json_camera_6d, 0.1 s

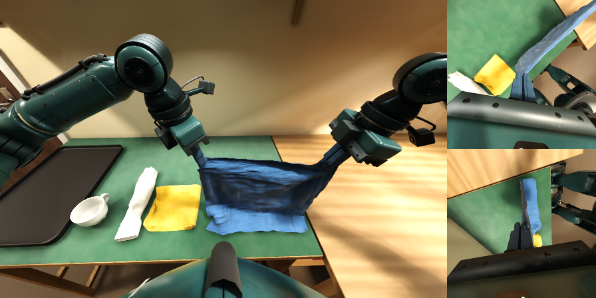R 240 39 365, -25 68 69, -3 71 -71, 2. L -55 23 358, 24 67 70, 55 50 -67, 2. Base. Head 0 40. Camera 1311, 0 -77 -64
{"right": {"position": [0.240, 0.039, 0.365], "rotation": [0.967, 0.200, 0.160, -0.029, 0.707, -0.707], "gripper": 0.002}, "left": {"position": [-0.055, 0.023, 0.358], "rotation": [0.796, -0.549, 0.253, 0.555, 0.497, -0.667], "gripper": 0.002}, "base": [0.000, 0.000, 0.000], "head": [0.000, 0.697]}

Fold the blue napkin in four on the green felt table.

{"right": {"position": [0.240, 0.038, 0.394], "rotation": [0.967, 0.200, 0.161, -0.038, 0.731, -0.682], "gripper": 0.004}, "left": {"position": [-0.056, 0.021, 0.387], "rotation": [0.775, -0.579, 0.255, 0.583, 0.498, -0.642], "gripper": 0.000}, "base": [0.000, 0.000, 0.000], "head": [0.000, 0.698]}
